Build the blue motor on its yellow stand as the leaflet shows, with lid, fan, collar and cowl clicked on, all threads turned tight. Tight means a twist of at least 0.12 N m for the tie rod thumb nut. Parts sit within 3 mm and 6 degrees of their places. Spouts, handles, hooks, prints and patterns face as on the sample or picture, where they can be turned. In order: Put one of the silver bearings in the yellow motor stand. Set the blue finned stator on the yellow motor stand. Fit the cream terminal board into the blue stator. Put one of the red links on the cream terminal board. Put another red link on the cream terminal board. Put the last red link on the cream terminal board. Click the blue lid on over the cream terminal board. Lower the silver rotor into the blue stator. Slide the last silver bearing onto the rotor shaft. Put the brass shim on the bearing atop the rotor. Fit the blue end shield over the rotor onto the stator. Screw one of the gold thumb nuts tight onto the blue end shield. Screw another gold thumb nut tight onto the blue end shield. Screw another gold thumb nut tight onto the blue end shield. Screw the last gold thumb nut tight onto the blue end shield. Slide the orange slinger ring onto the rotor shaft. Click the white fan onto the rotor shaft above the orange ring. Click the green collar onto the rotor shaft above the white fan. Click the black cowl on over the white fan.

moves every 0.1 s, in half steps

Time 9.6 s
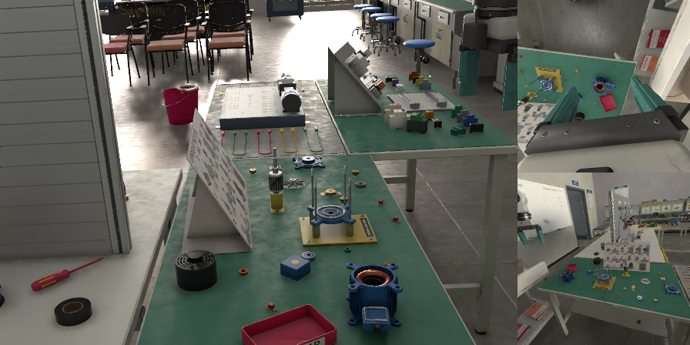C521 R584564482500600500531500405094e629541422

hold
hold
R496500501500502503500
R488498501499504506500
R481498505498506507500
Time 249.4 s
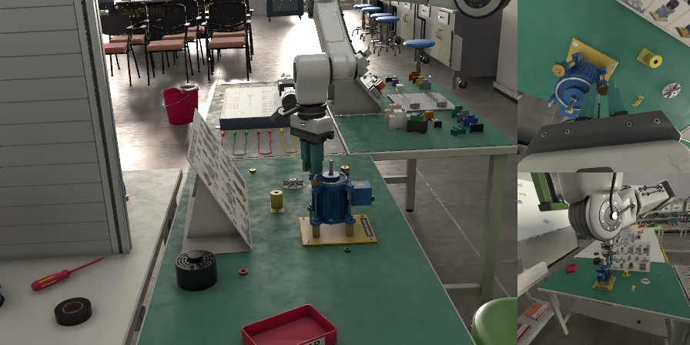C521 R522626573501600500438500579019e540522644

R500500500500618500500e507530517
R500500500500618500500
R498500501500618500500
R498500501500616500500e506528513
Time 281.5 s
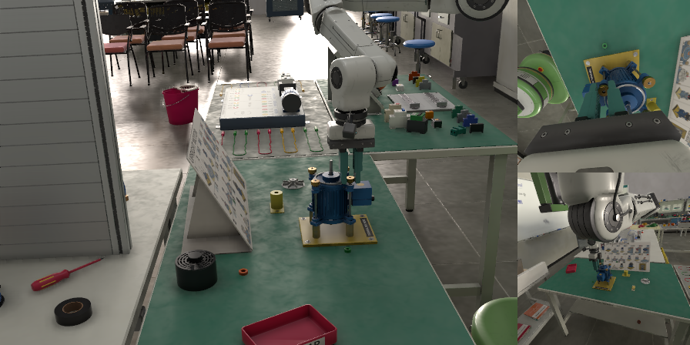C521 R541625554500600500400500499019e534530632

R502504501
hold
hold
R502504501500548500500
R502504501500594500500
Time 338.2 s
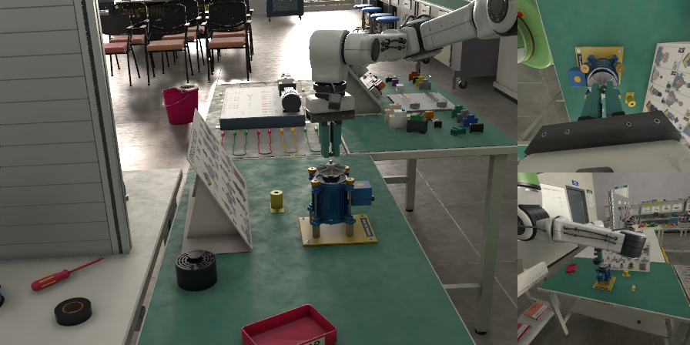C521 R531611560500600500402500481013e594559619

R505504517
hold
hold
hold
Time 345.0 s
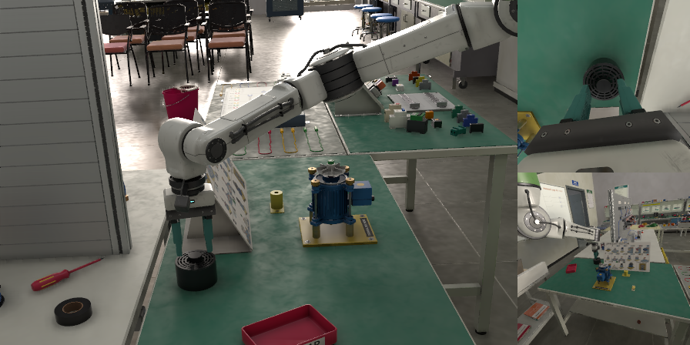C521 R457643515500600500402501481049e532565551

R500532500
R500520500
hold
hold
R502498499500500500460
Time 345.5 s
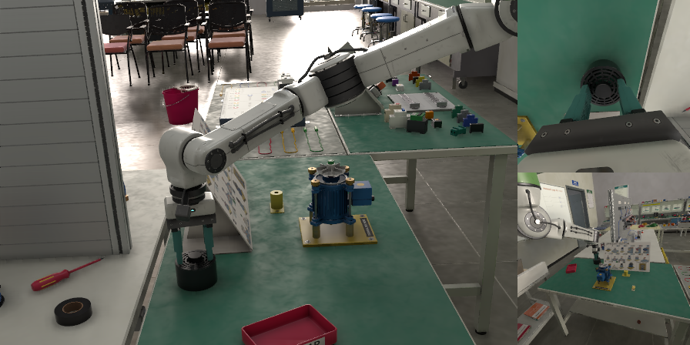C521 R457648515500600500402500481049e533567549

R500498500500500500460
R500500500500500500460
R500500500
R502500499500500500460
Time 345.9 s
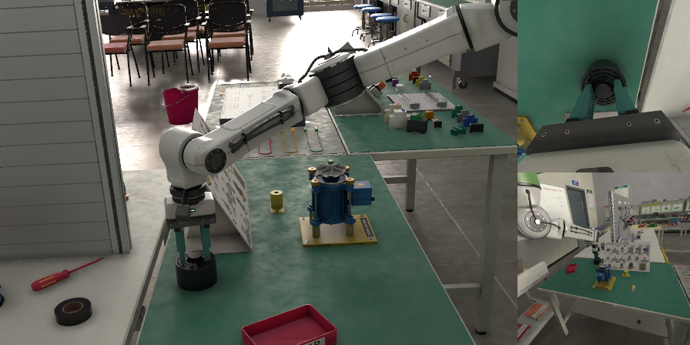C521 R457648515500600500402500481033e533567549

R500498500500500500467
hold
hold
hold
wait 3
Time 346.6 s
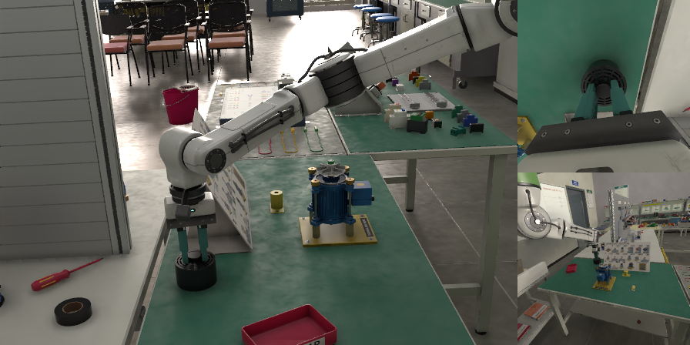C521 R457648515500600500402500481027e533567549

R512466507500496500500
R525434516500494500500e509476572
R542418529498490501500e518472599
R557422538499488498500e528476602
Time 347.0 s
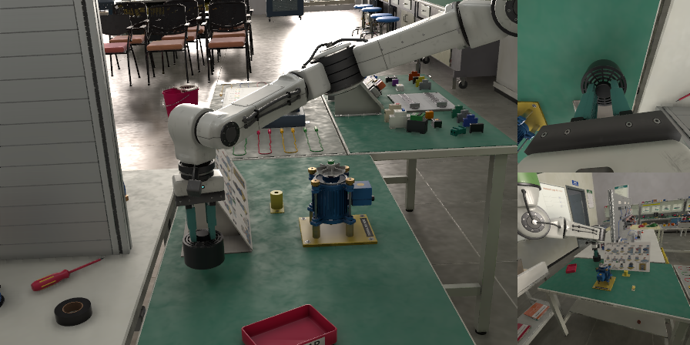C521 R462637518500600500403500477027e535563561

R567424543499486498500e533478601
R569424544499486498500e538476593
R572430548499486498500e542476588
R577436549501486498500e547478582
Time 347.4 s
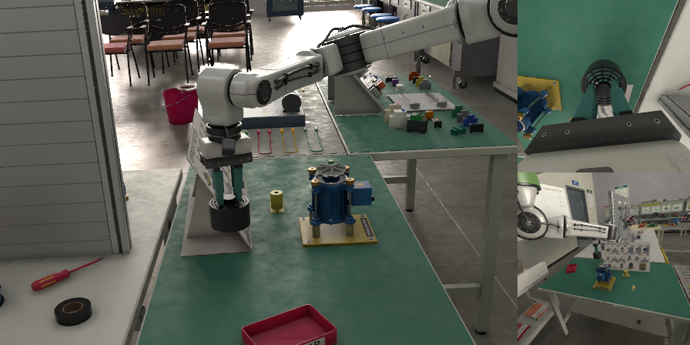C521 R475622527500600500405500468027e542559581

R580444552502486499500e553482581
R584450553500486500500e555484576
R585456555499486498500e561484574
R585456555501486498500e564482569
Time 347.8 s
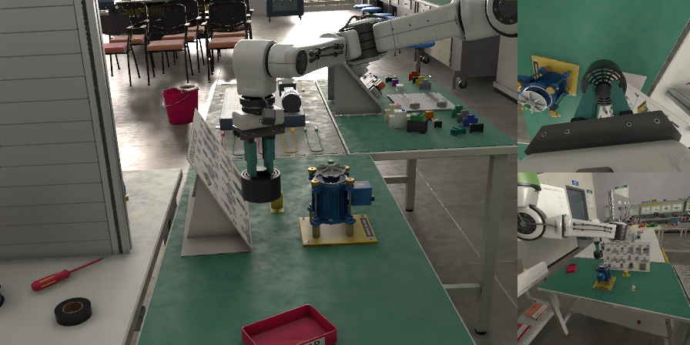C521 R494611539500600500410500457027e554556597

R587456554501486498500e567482564
R587456554499486498500e572480562
R585456555499486498500
R585458556499486498500
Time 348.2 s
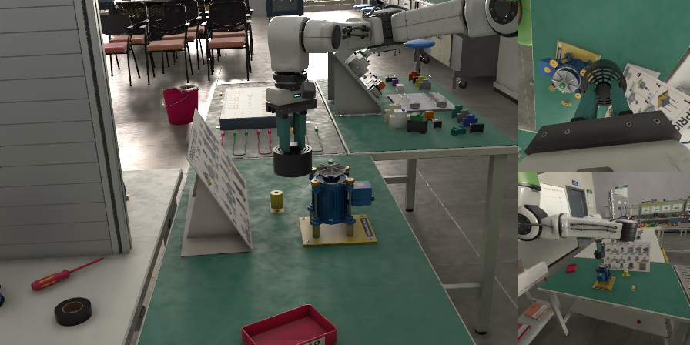C521 R511602550500600500414500448027e569552610

R589468555501486498500
R589480555502488499500
R579498550500488500500e590496536
R562510540499490498500
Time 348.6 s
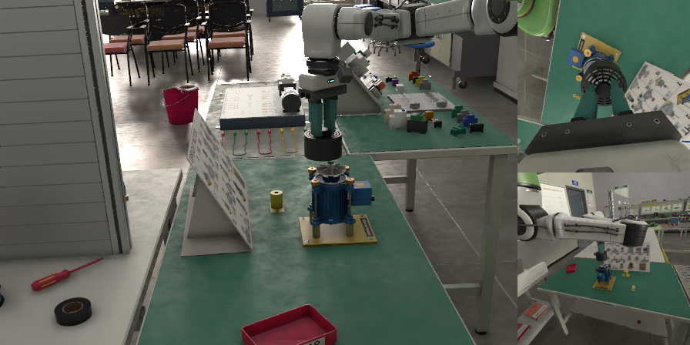C521 R528599561500600500419500441027e587550620

R536510523
hold
R502500501
hold
hold
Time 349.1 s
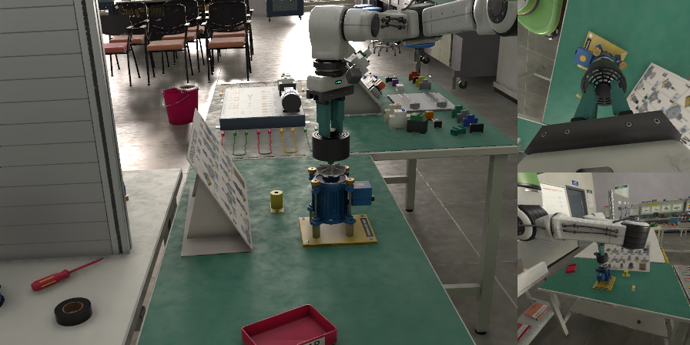C521 R531600563501600501420501440027e593551621

R500514500
R500530500501500502500
R500544500
R500548500
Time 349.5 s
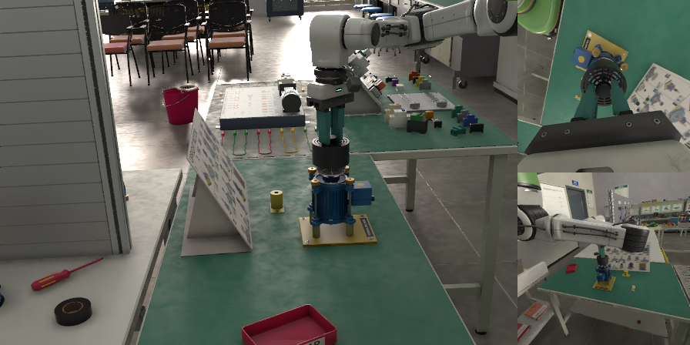C521 R531605563500600501420501440027e594554621

R501544502
R501536502
R500526500
R500518500
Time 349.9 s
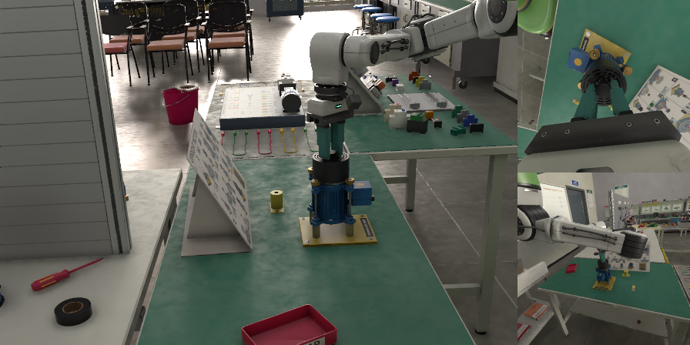C521 R531613563500600501420501440027e595559619

R500508500
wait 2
R500512500
R500520500
R500526500
R500530500
R500532500
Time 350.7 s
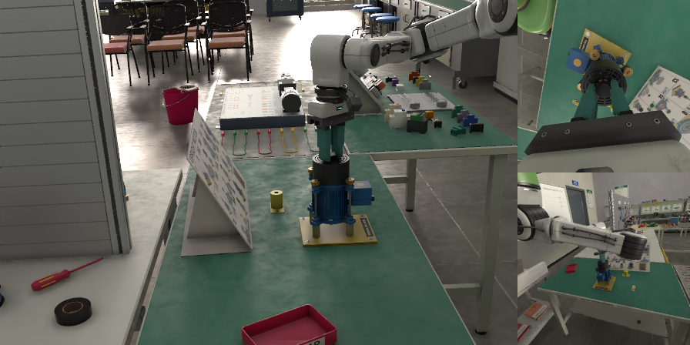C521 R531614563500600501420500440027e596560619

hold
hold
R500522500e500500500
R500512500e498496501
R500504500
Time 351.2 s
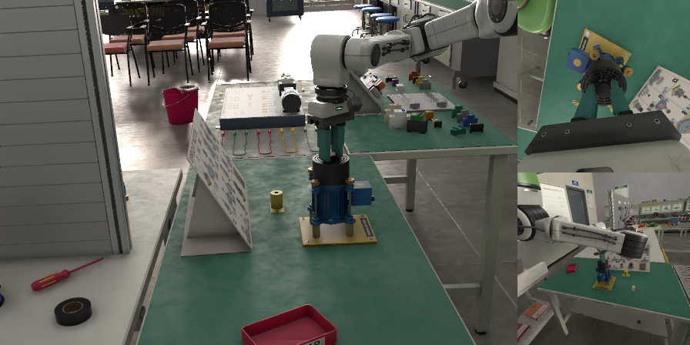C521 R531614563500600501420500440027e596559620

R500498500
hold
R500496500
hold
hold
R500498500499500498512
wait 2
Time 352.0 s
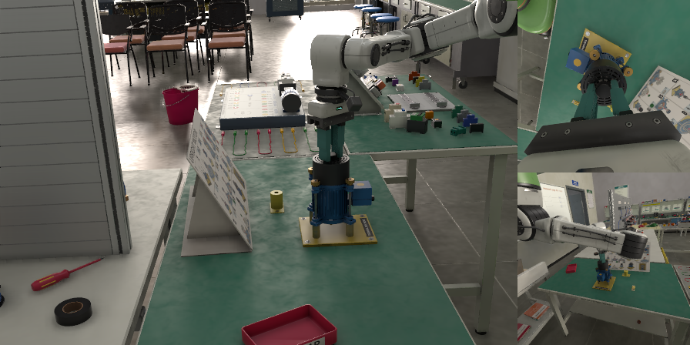C521 R531614563500600501420500440027e596559620

hold
hold
hold
hold
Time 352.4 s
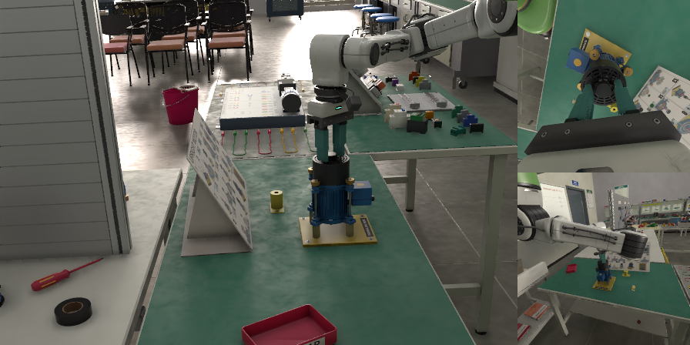C521 R531614563500600501420500440039e595559620

hold
R500472508500500500531
R502446520
R505440544
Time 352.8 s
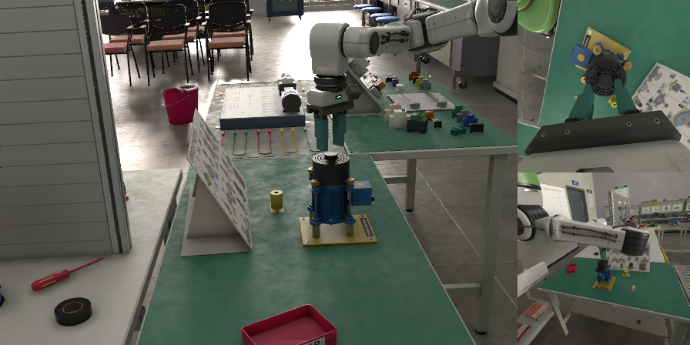C521 R531609565500600501420500440039e596556621

R506452565
R507466581
R508478583e554476513
R507490573e546484509
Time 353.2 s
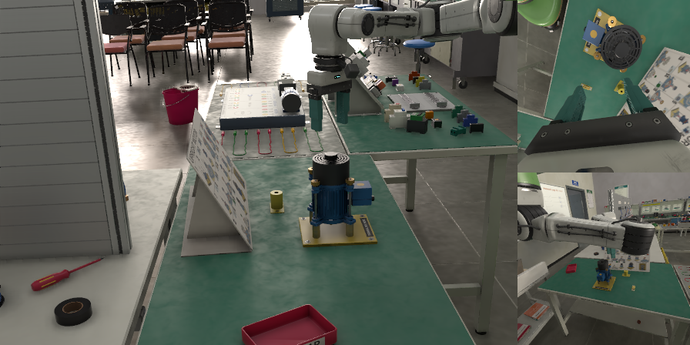C521 R532601580500600500420500440070e606550624

R505498559e533488505
R502500535
hold
hold
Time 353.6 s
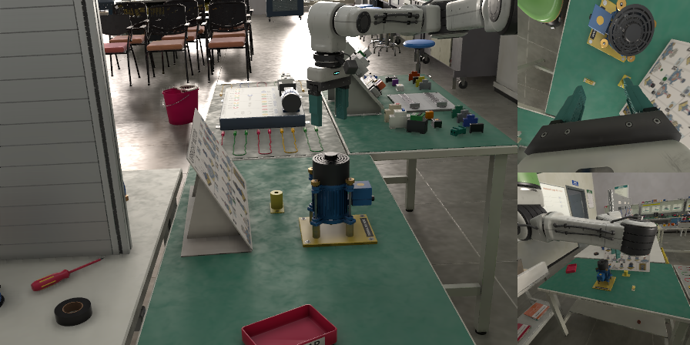C521 R533601588500600500420500440070e611548625

hold
hold
hold
hold
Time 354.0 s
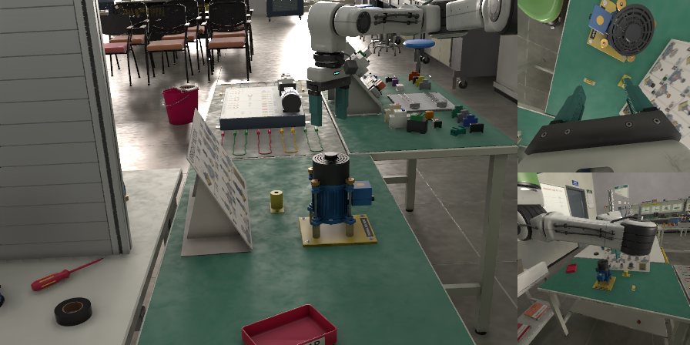C521 R533601588500600500420501440070e610548625

hold
hold
hold
hold
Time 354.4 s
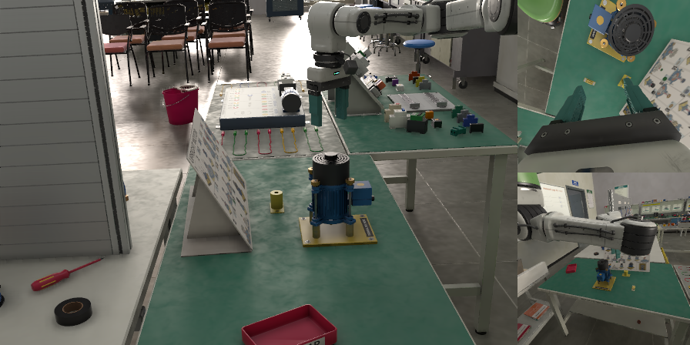C521 R533601588500600501420501440070e610548625

done
